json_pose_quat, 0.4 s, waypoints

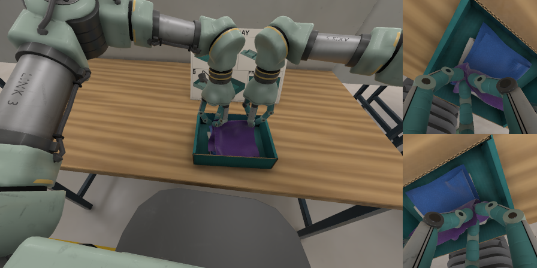R 506 -98 906, -3 -1 -100, -78 -62 3, 7, tips 0 -4 143, 15 9 146, -8 11 142. L 486 21 906, -4 0 -100, 93 -36 -4, 7, tips 0 6 144, 17 -9 147, -1 -10 142. Base. Head 9 49. Camera 104 11 1277, 65 10 -75, 15 -99 0
{"right": {"position": [0.506, -0.098, 0.906], "rotation": [0.010, 0.900, -0.436, -0.014], "gripper": 0.007, "thumb": [0.000, -0.004, 0.143], "index": [0.015, 0.009, 0.146], "middle": [-0.008, 0.011, 0.142]}, "left": {"position": [0.486, 0.021, 0.906], "rotation": [0.013, -0.824, -0.567, 0.018], "gripper": 0.007, "thumb": [0.000, 0.006, 0.144], "index": [0.017, -0.009, 0.147], "middle": [-0.001, -0.010, 0.142]}, "base": [0.000, 0.000, 0.000], "head": [0.149, 0.849]}

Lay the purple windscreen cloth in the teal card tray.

{"right": {"position": [0.530, -0.096, 0.882], "rotation": [0.014, 0.899, -0.437, -0.020], "gripper": 0.000, "thumb": [0.000, 0.008, 0.136], "index": [0.015, 0.008, 0.146], "middle": [0.000, -0.001, 0.136]}, "left": {"position": [0.510, 0.022, 0.882], "rotation": [0.012, -0.823, -0.567, 0.025], "gripper": 0.006, "thumb": [0.000, -0.008, 0.136], "middle": [0.006, 0.003, 0.136]}, "head": [0.152, 0.850]}
